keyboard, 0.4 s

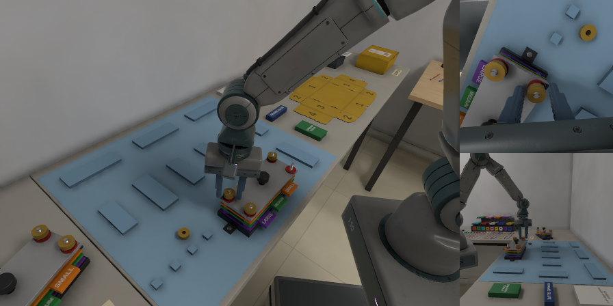R 38 457 417, 0 100 0, -100 0 5, 34. Base. Camera 543, 5 63 77, 100 -9 0

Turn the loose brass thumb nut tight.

> q44
